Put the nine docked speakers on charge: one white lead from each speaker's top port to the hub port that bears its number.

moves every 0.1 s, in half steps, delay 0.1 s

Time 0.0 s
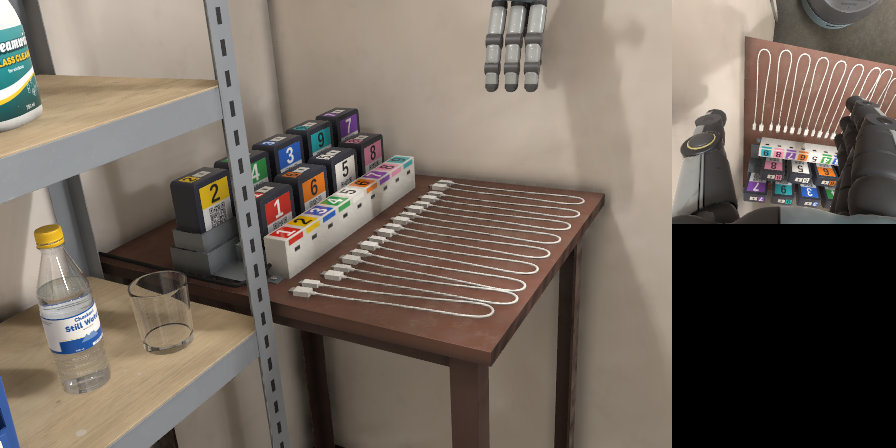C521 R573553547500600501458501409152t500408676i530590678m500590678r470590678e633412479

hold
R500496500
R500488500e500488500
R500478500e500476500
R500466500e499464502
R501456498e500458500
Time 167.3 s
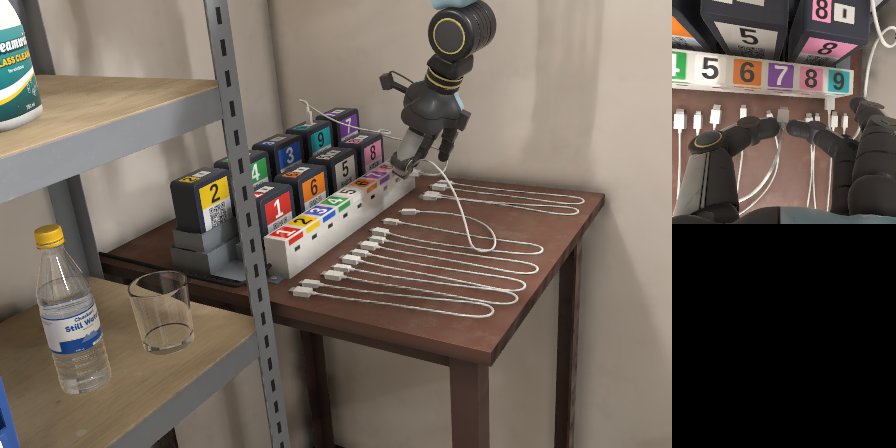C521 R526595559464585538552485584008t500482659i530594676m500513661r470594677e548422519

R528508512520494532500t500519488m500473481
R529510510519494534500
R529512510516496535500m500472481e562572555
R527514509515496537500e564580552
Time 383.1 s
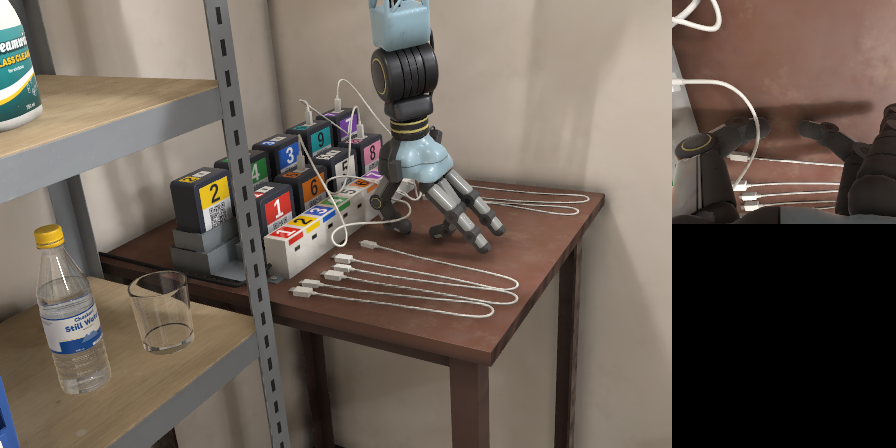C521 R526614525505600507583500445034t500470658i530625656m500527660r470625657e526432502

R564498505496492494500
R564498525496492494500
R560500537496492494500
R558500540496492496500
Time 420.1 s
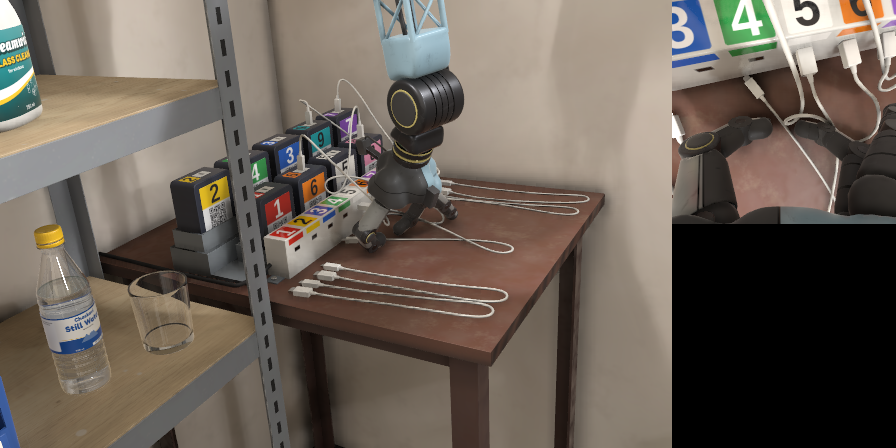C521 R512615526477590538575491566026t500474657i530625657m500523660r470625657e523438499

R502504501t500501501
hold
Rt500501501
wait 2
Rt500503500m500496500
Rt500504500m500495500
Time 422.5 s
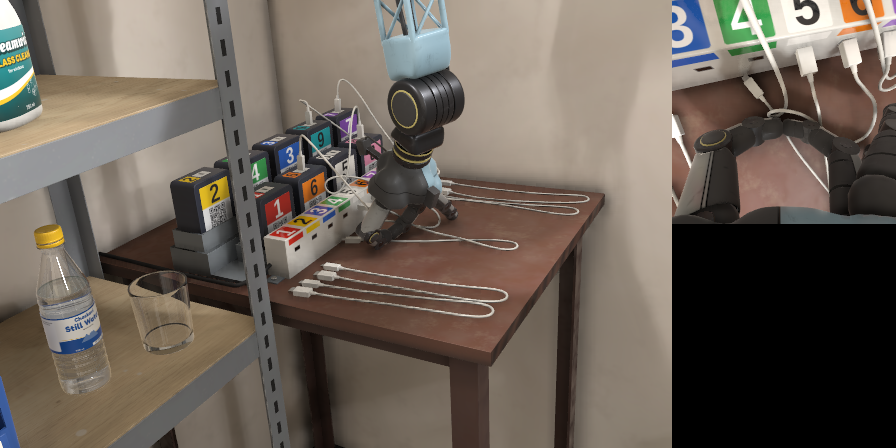C521 R512615526477590538575491566000t500489659i530625657m500507662r470625657e523438499

Rt500505499
Rt500506499
Rt500502498m500496497
Rt500504496i500496504m500490494r500496504
Rt500507495i500493506m500485491r500493506
Rt500509494i500493506m500484490r500493506
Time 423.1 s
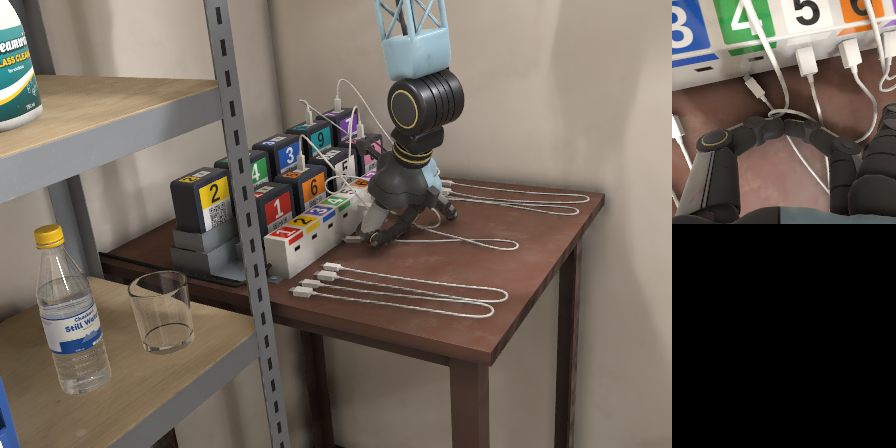C521 R512615526477590538575491566000t500489658i530622660m500507661r470622660e523438499

Ri500492506r500492506
Ri500492506r500492506
Ri500492506r500492506
Ri500492505r500492506
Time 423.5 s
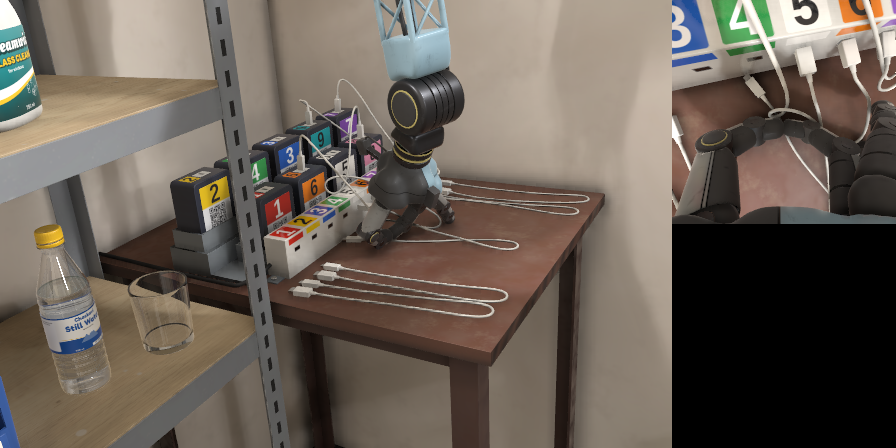C521 R512615526478590539575490566000t500489658i530613666m500507661r470617664e522438499

Ri500492505
Ri500492505r500492506
Ri500492505
Ri500492504
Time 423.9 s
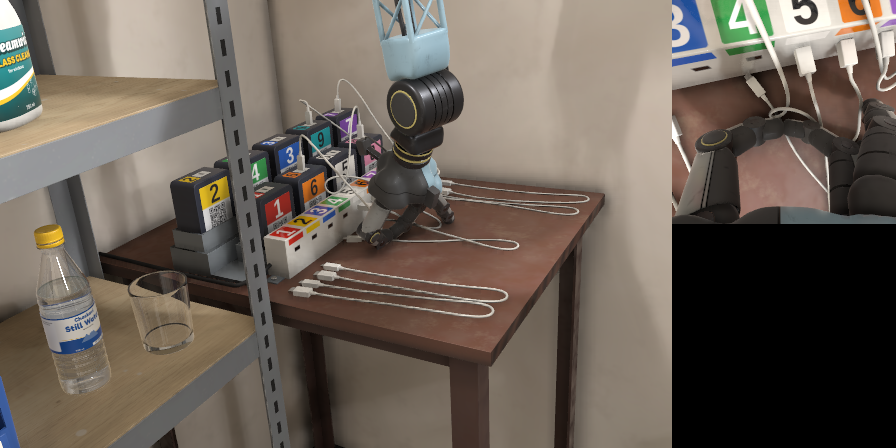C521 R512615526478590539575489566000t500489658i530606671m500507661r470616665e522438498

Ri500495503
Ri500496502
Ri500496502
Ri500497501
Ri500508496r500508494
Ri500508495
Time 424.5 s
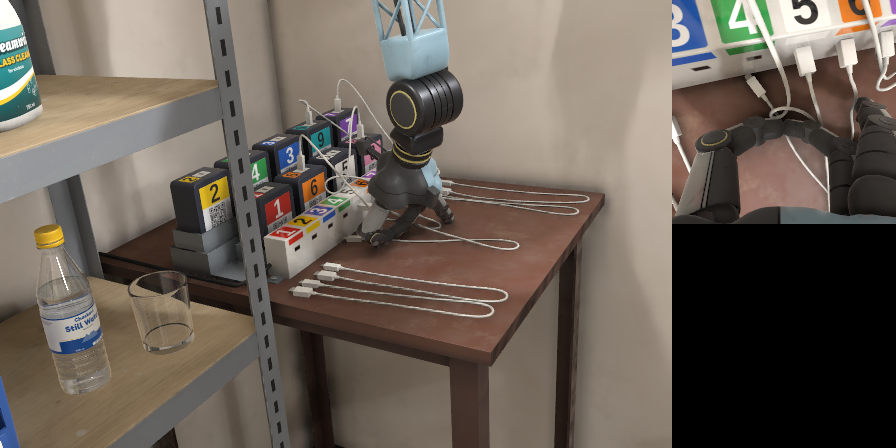C521 R512615526479590539575489566000t500489658i530599675m500507661r470615665e522438498

Ri500508495
Ri500508495r500506494
Ri500508495r500503497
Ri500508494r500503497
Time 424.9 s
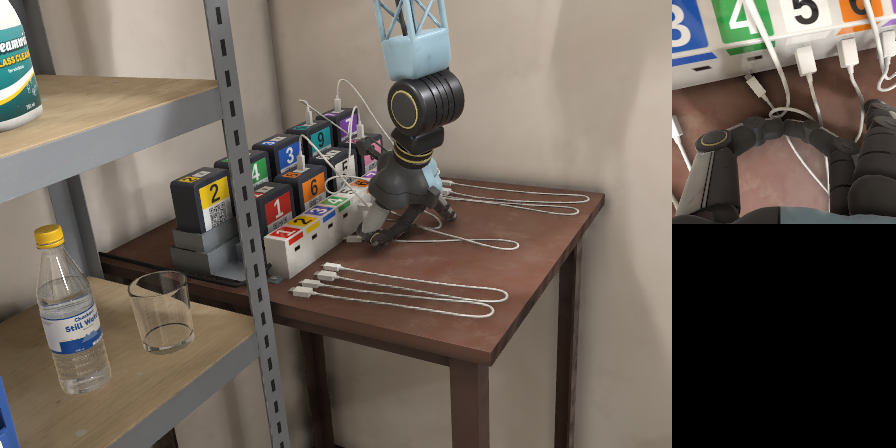C521 R512615526478590539575490566000t500489658i530611668m500507661r470621660e522438499

Ri500503498r500503497
Rr500503497
hold
Rr500503497
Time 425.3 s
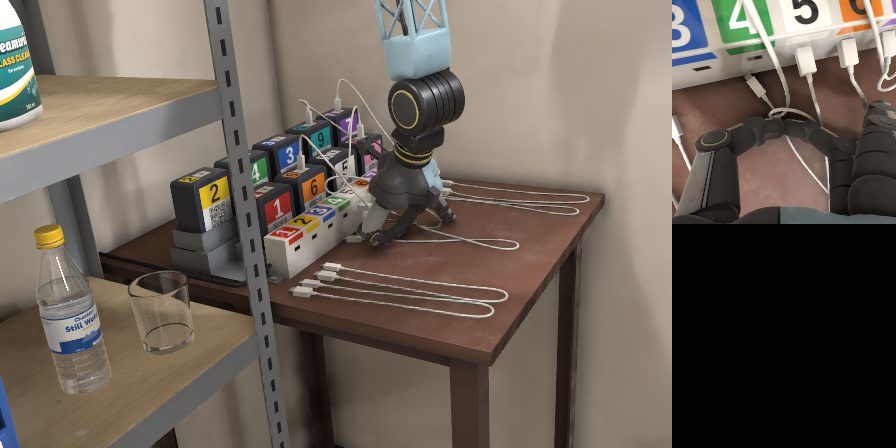C521 R512615526478590538575490566000t500489658i530614666m500507661r470620661e523438499

Ri500503498r500503497
hold
Ri500503498r500503497
Ri500503498r500503497
Ri500503498
R501498498503500499500i500503498r500503497
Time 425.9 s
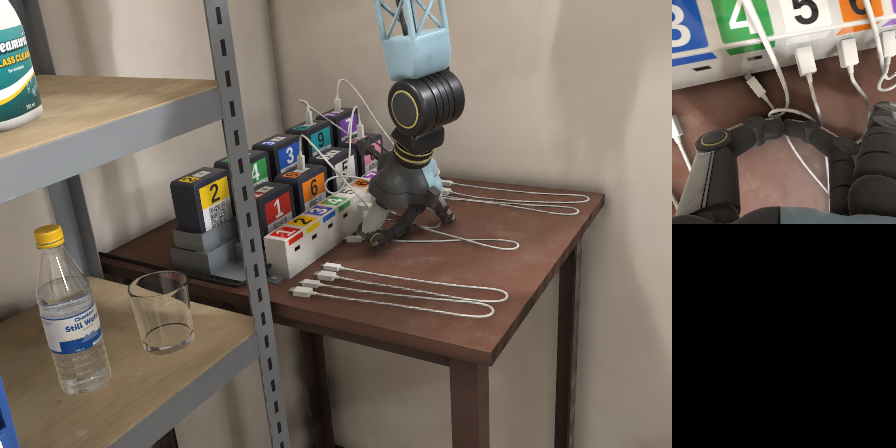C521 R512615526478590538575490566000t500489658i530618663m500507661r470618663e523438499

R504492496504500496500i500503497
R511490487505500494500r500503497
R517492479505500494500i500504497r500503497
R521496475504500496500i500506494r500503497
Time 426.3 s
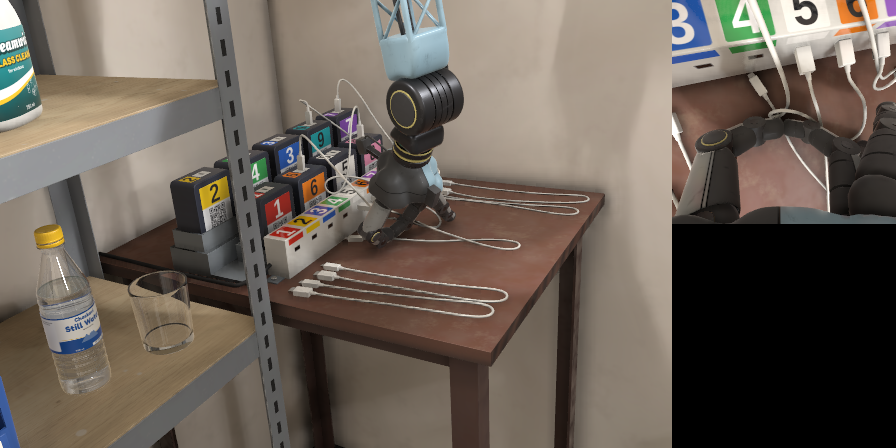C521 R513614525480589541574486566000t500489658i530620661m500507661r470616665e519437494

R523498476504500497500r500503497
R523500476504500497500r500503498
R522500478i500501499
R514500485i500499501
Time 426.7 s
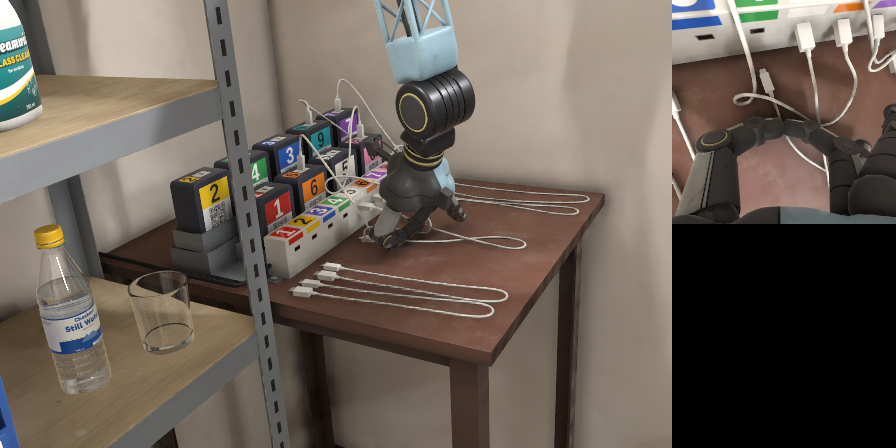C521 R518614520482588543574483566000t500489658i530625656m500507661r470614666e517438491

Ri500498502
R502500501i500499501r500503498
hold
Rr500503498
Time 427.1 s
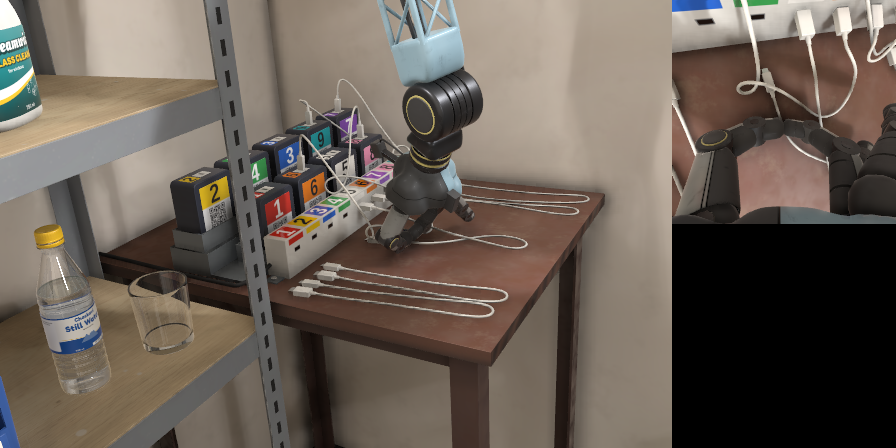C521 R519614519482588543574483565000t500489658i530624657m500507661r470617663e517438491

Rr500503497
Rr500503497
hold
Rr500503497
